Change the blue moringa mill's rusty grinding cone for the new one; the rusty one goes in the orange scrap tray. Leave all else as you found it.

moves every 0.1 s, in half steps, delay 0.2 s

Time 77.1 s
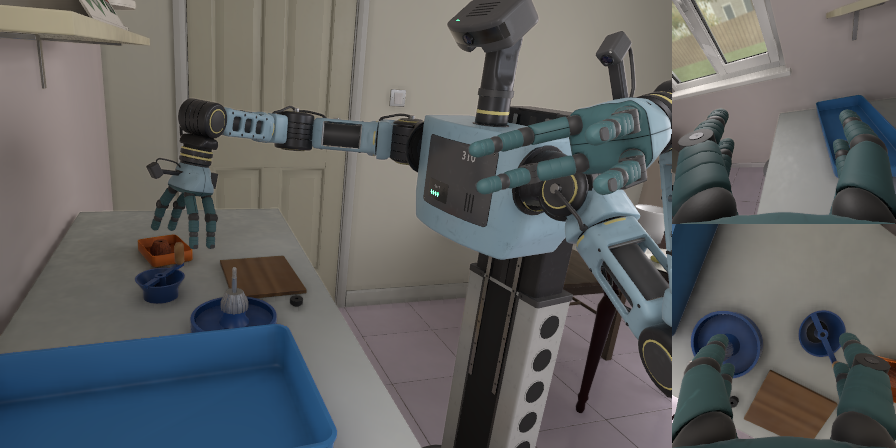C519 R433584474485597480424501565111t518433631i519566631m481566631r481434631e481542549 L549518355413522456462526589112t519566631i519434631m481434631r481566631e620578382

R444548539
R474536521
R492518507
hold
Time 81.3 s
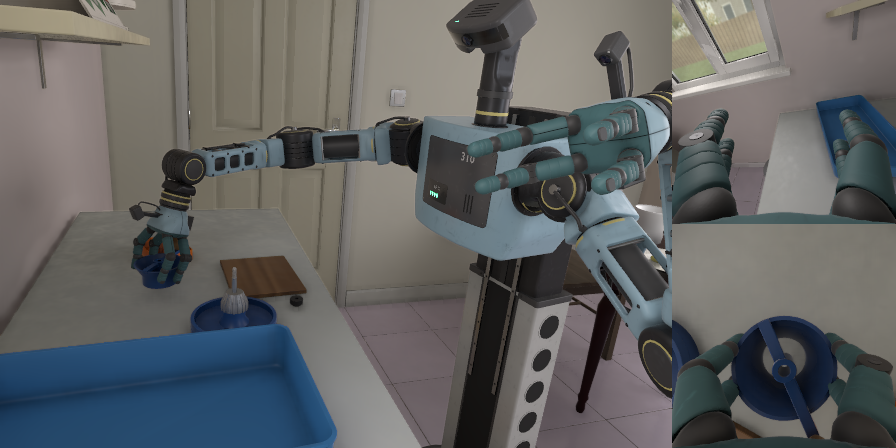C519 R418606483480594474421500561076t519455631i519548631m481544631r481455631e482553554 L549518355413522456462526589112t519566631i519434631m481434631r481566631e620578382

R541388478502486499500
R566412461500476500500t499520499i500464496m500468497r500532497
R588442446500468500500
R601468439500464500500i500465497m500469497r500531497
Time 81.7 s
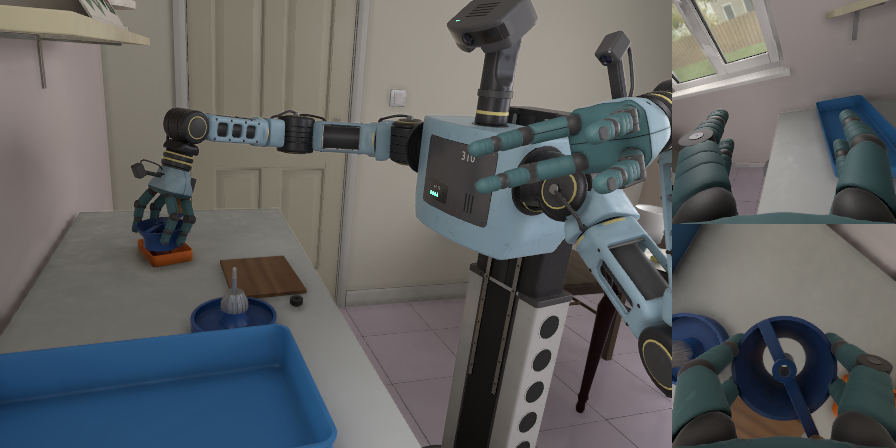C519 R422586481481594473418500557076t519455631i519548631m481544631r481455631e482545554 L549518355413522456462526589112t519566631i519434631m481434631r481566631e620578382

R607484434500462500500
R609494433499460498500e495498483
R610496431501460497500t500520499
R611498433501460497500
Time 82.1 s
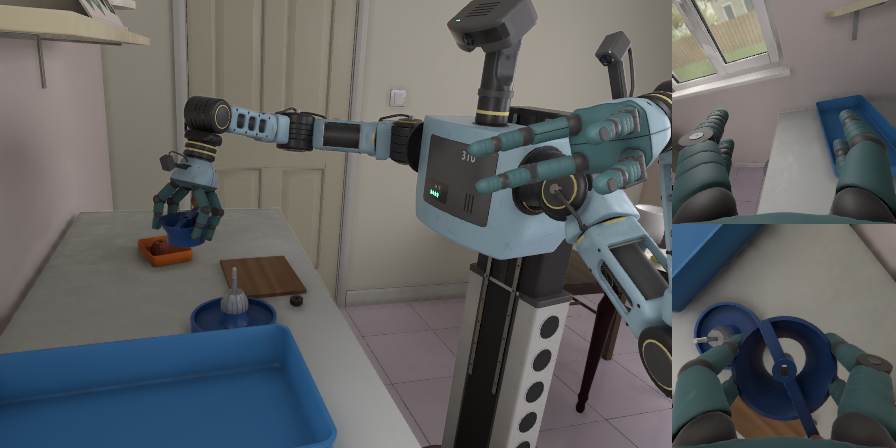C519 R439581470486594470408499539077t518455631i519548631m481544631r481455631e482543554 L549518355413522456462526589112t519566631i519434631m481434631r481566631e620578382

R605502435500462500500
R594512444500466500500
R572526459500474500500
R542540477499484498500
